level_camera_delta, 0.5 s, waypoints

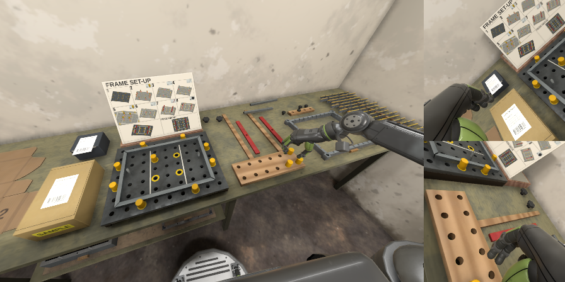R 341 457 385, 0 100 0, -82 0 57, 35, tips 15 22 124, 24 72 125, 6 71 125, -10 40 66, -21 39 60. L -473 211 121, 0 100 0, 18 0 -98, 96, tips 15 12 123, 21 -106 124, 4 -106 125, -13 -107 122, -28 -104 102. Base. Head -10 45. Camera 1390, 0 71 71, 100 0 0

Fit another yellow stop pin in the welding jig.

R516557500500500500500t500499500i500501500m500500500r500500500l501499500 L500500500 B500500500 E500500
